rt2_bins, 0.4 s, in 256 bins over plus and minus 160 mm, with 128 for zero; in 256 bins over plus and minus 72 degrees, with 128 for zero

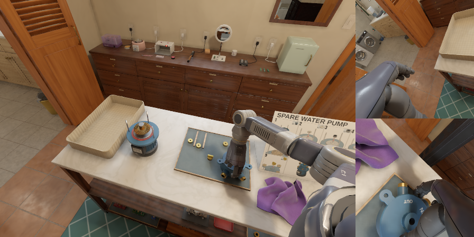R 422 -341 72, 20 -8 -98, -90 38 -22, 87, tips 15 -4 124, 24 98 126, 6 98 125, -10 40 66, -21 39 60. L 379 442 406, 0 0 -100, -94 -35 -1, 96, tips 15 12 123, 21 -106 124, 4 -106 125, -13 -107 122, -28 -104 102. Base. Head -12 45. Camera 95 2 744, 70 -15 -70, -21 -98 1

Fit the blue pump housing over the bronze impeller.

0 128 128 128 128 128 128 59 128 135 128 128 124 129 128 123 128 128 128 128 128 128 128 128 128 128 128 128 128 0 128 128 128 128 128 128 128 128 128 128 128 128 128 128 128 128 128 128 128 128
